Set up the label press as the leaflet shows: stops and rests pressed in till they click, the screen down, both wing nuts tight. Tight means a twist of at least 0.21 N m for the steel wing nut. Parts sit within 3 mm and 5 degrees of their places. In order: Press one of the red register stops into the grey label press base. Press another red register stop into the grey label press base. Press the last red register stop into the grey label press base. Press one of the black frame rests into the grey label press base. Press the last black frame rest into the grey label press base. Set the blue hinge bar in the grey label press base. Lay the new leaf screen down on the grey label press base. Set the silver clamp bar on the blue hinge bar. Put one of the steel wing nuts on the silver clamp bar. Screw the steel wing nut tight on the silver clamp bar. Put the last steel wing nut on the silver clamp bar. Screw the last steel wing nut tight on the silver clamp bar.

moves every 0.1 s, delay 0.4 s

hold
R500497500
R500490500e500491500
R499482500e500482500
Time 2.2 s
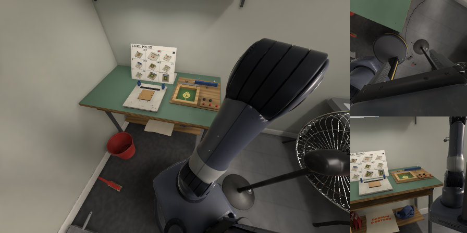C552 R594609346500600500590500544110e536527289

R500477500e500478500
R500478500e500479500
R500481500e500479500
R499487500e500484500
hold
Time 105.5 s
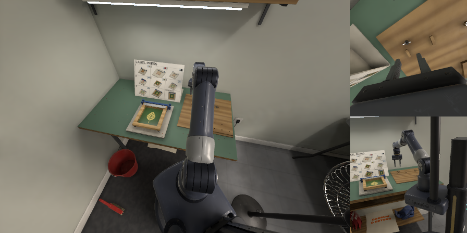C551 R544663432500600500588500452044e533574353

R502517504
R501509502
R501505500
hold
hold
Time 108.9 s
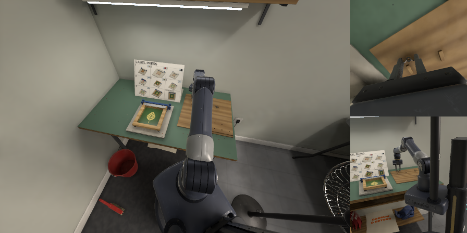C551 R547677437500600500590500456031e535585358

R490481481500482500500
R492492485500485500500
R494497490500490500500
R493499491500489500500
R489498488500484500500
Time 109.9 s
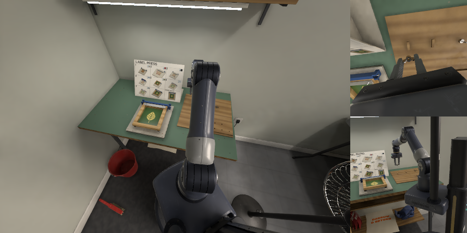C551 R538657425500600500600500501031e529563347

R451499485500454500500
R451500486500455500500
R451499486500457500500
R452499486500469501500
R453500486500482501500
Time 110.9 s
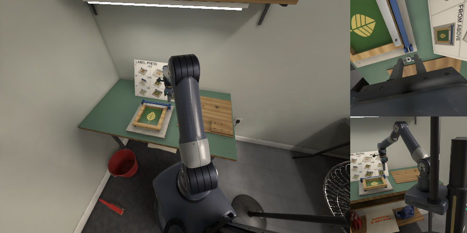C551 R490657409500600500519500598031e506555338

R498501498
hold
hold
hold
hold
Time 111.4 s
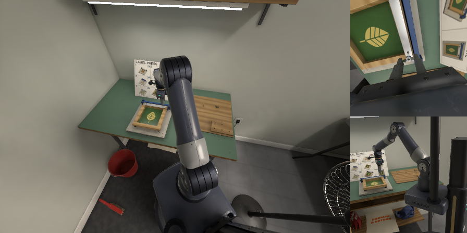C551 R482660407500600500518500598031e503556338

hold
R501499500
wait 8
R501501499
R501503499
R501504499
R501505499
R500505499
R500505499
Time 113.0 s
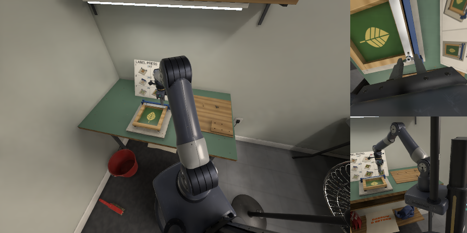C551 R482660407500600500518500598031e503557338

R501505499
R501505499
R501505499
R500505499
R500505499
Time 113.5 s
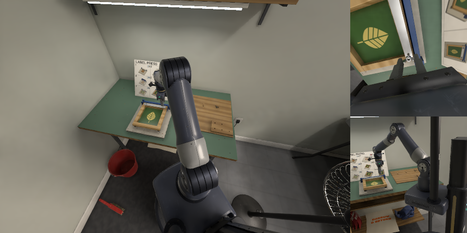C551 R481663407500600500518500598031e502558339

R501505499
R501505499
R501504500
R500502500
hold
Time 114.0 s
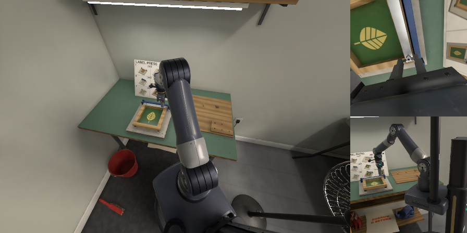C551 R481666407500600500518500598031e502559341

hold
R500500499500523500500
R500500499500546500500
R500500499500554500500
R501500500500554500500
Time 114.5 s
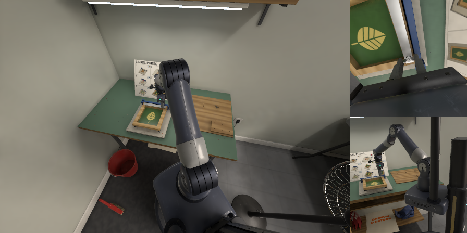C551 R482668407500600500518500598031e502560341

R501500500500554500500
R501500500500555500500
R501500499500556500500
R501500499500555500500
R501500499500555500500
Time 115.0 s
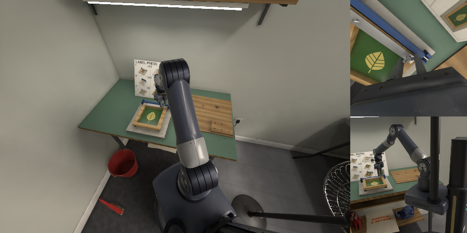C551 R481668407500600500586500551031e502560341

R501500499500552500500
R501500499500537500500
R501500499500516500514
R501500499500484500509
R501500500500456500500
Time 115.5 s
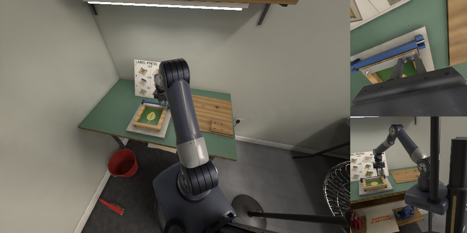C551 R482668407500600500588500452031e502560341

R500499500500444500500
R500499499500443500500
R501500499500442500500
R501500499500442500500
R501500499500442500500
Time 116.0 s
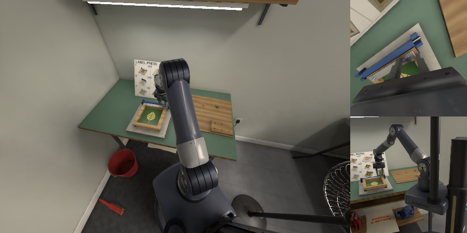C551 R482668407500600500595500470040e502560341

R500499499500441500500
R500500499501442500500
R501500499501442500500
R501499499500442500500
R501499500500441500500
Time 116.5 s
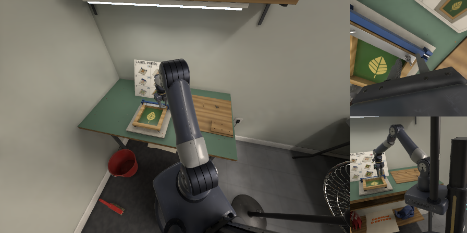C551 R482669407500600500571500571040e502560341

R501500500500442500500
R501500499501443500500
R500500499501442500500
R500500499500442500500
R501500499500442500500
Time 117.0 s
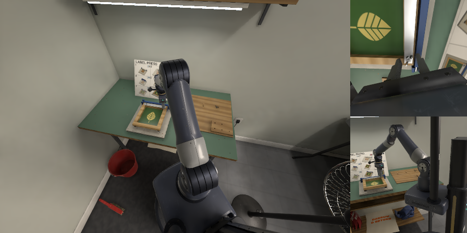C551 R482669407500600500469500595040e502561342

R501499499500445500500
R501499499500461500500
R500500499500479500471
R501499500501491501500
R501499500
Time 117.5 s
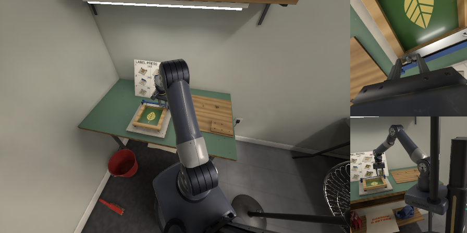C551 R482669407500600500401500516040e502561341

R501499499500500500500
hold
hold
hold
hold
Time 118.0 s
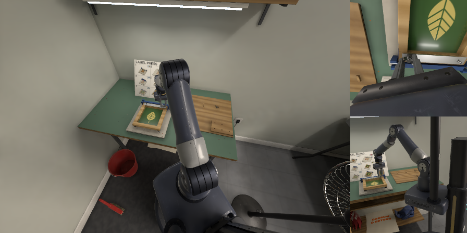C551 R482669407500600500401500487015e502560341

R501499499500525500500
R501499499500550500500
R501499499500559500500
R501499499500560500500
R501499499499560500500
R501499499499559500500
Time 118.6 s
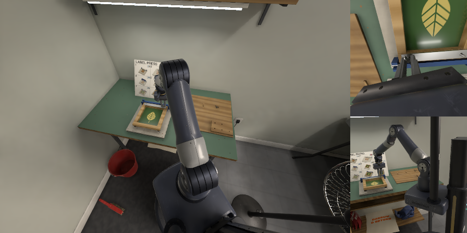C551 R482669407500600500403500523014e502560341

R501499499500560500500
R501499499500560500500
R500499499500559500500
R501499499499560500500
R501499499499560500500
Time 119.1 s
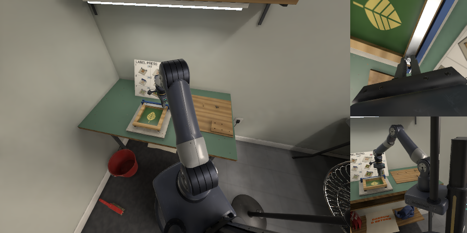C551 R482669407500600500479500598014e502560341

R501499499500559500500
R501499499500559500500
R500499499500559500500
R500499499499560500500
R500499499500560501500
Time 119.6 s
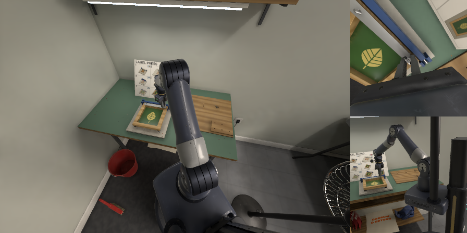C551 R482669407500600500579500561014e502560341

R500499499500560501500
R500499499500559500500
R500499499499560500500
R500499499500560500500
R500499499500560501500
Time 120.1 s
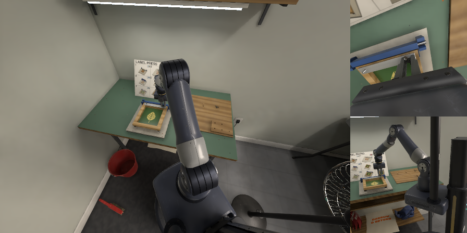C551 R482669407500600500590500456014e502560341

R500499499500560501500
R500499499500560500500
R500499499500559500500
R500499499500560501500
R500499499500557501500
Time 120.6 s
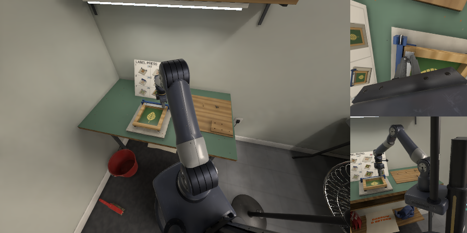C551 R482669407500600500498500400014e502560341

R500499499500541500500
R500499499500517500526
R500499499500484500500
R500499499500455500500
R501499500500443500500
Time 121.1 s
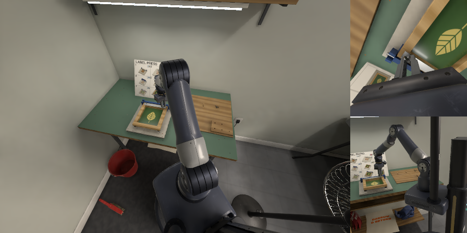C551 R482669407500600500415500447014e502560341

R501499500500441500500
R501499499500441500500
R501499499500440500500
R501499499500440500500
R501499499500441500500
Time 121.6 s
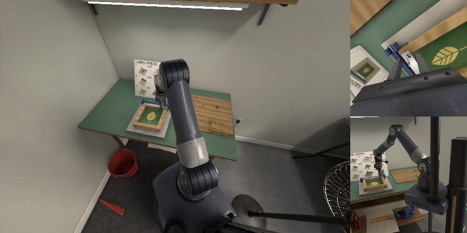C551 R482669407500600500472500404040e502561342

R501499499500441500500
R500499499500441501500
R500500499500440501500
R501500499501440500500
R501499499501441500500
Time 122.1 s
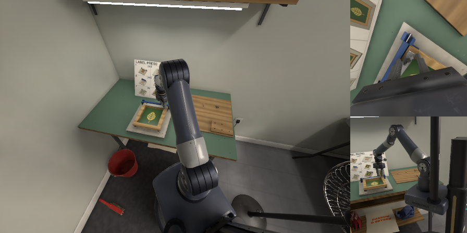C551 R482669407500600500574500433040e502561341

R501498500500441500500
R501499500500440500500
R501500499501441500500
R500499499501440500500
R500499499500440500500
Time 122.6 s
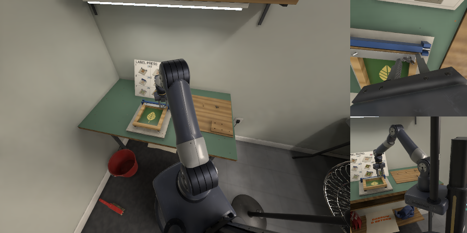C551 R482669407500600500592500539040e502561342

R501499499500441500500
R501499499501441500500
R501499499501441500500
R500500499500441500500
R500500500500440500500
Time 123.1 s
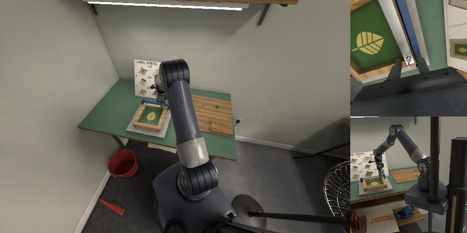C551 R482669407500600500505501600040e502561342

R501499500501440500500
R501499499501440500500
R501499499500444500500
R500499499500460500500
R500499499500478500471
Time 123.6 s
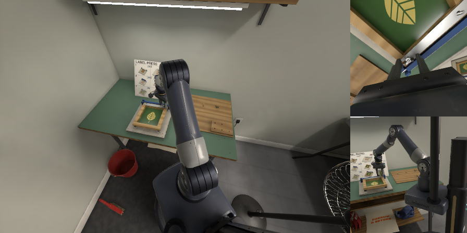C551 R482669407500600500412500548040e502561342

hold
R501499499500498500500
hold
hold
hold
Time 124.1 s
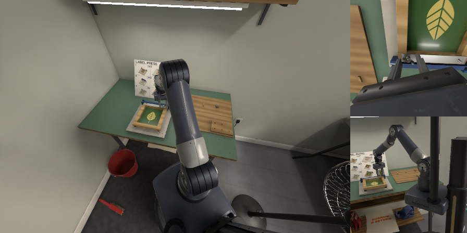C551 R482669407500600500401500488030e502561342

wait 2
R501499500501525500500
R501499500500550500500
R500499499500560501500
R500499499500560500500
R501499499500559500500
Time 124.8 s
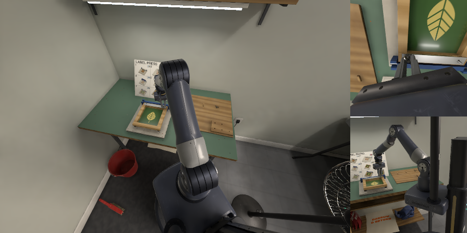C551 R482669407500600500400500491014e502561341

R501499499500560500500
R501499499500559500500
R501499499500560500500
R501499499499560500500
R501499499499560500500
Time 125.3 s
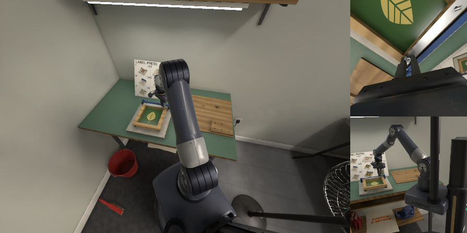C551 R482669407500600500448500585014e502560341

R501499499500559500500
R501499499500560500500
R501499499500560500500
R501499499500559500500
R500499499500560501500
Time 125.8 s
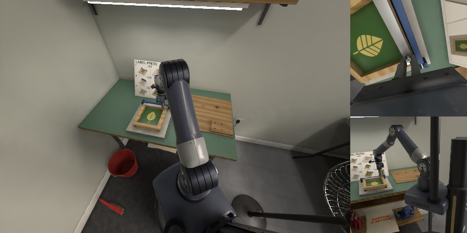C551 R482669407500600500554500584014e502560341

R500499499499560501500
R500499499499559500500
R501499499500559500500
R501499499500560500500
R500499499500560500500
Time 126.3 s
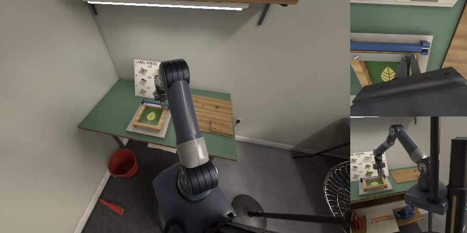C551 R482669407500600500599500487014e502560341

R500499499500560500500
R500499499500560501500
R500499499500560501500
R500499499500559500500
R500499499499560500500
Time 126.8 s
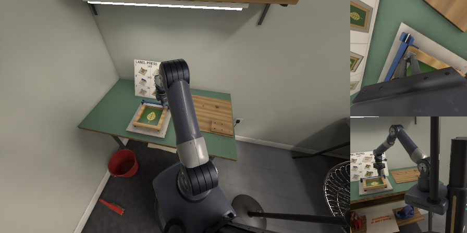C551 R482669407500600500532500405014e502560341

R500499499500556500500
R501499499500540500500
R501499499500517500526
R500499499500484500500
R500499500500455500500
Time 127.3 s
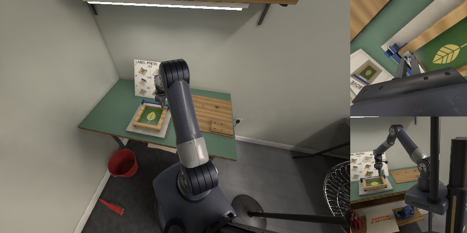C551 R482669407500600500428500430014e502561341

R501499500500442500500
R501499499500440500500
R501499499500441501500
R500499499500440501500
R501499499501441500500
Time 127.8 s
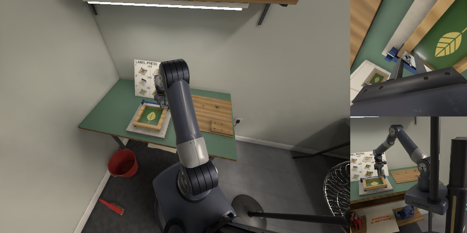C551 R482669407500600500443500418040e502561342

R501499499501441500500
R501499499500440500500
R500499500500441500500
R500499500500441500500
R501500499500441500500
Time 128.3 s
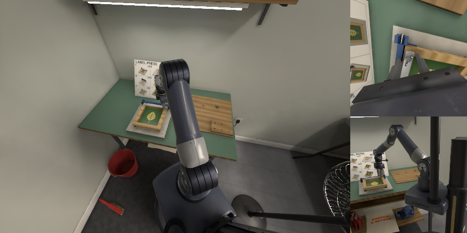C551 R482669407500600500549500413040e502560341

R501500499501440500500
R501499499501440500500
R500498499500441500500
R500499499500440500500
R501500499500440500500
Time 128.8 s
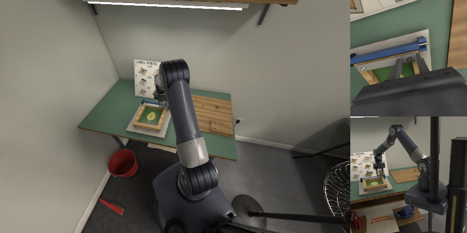C551 R482669407500600500600500506040e502561342

R501499499501441500500
R501499499501441500500
R501499499500441500500
R500499500500441500500
R500499500501441500500
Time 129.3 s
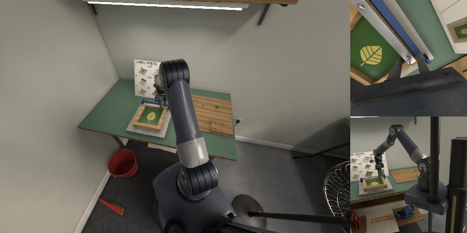C551 R482669407500600500537500593040e502561341

R501499499501441500500
R501499499500440500500
R501500499500441500500
R501500499501444500500
R501499499501460500500
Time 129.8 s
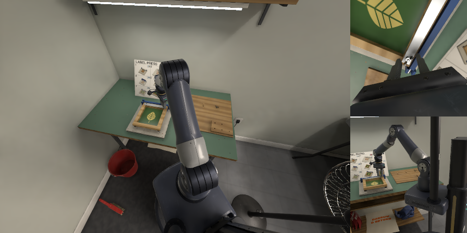C551 R482669407500600500433500574040e502560341

R500498499500478500471
R500499499500491500500
hold
hold
hold
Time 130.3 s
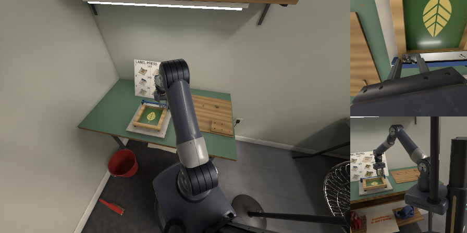C551 R482669407500600500400500491040e502560341

hold
hold
hold
R501499500500525500500
R501499500500550500500
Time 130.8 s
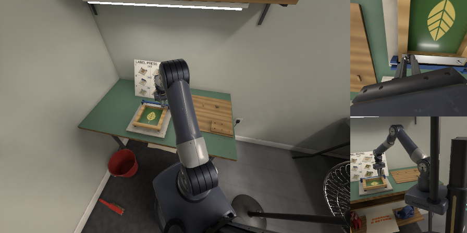C551 R482669407500600500401500487014e502560341

R501499500500559500500
R501499500500560500500
R501499500500560500500
R501499499500559500500
R502499499500559500500
R502499499500560500500
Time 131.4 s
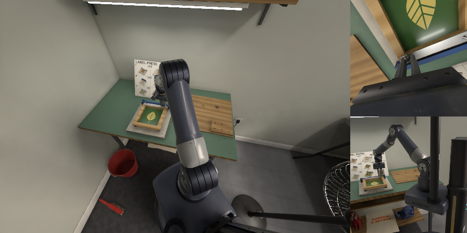C551 R482669407500600500416500554014e502561342

R501499499500560500500
R501499499499560500500
R501499499499560500500
R501499499500560500500
R501499498500560500500
